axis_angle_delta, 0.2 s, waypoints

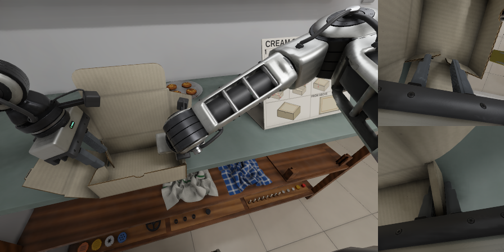R 415 -53 22, 57 1 -82, 1 -100 0, 14. L 382 146 74, 6 -27 -96, -100 -1 -6, 34. Base. Camera 119 -20 366, 73 -17 -67, -23 -97 0

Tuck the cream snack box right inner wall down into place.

right position: 0.2 -0.2 -2.4; rotation: -0.42 -0.90 -0.11 1.4
left position: -0.2 0.1 -0.8; rotation: 0.52 0.85 -0.09 0.9; gripper: 3.6
base: 0.0 0.0 0.0
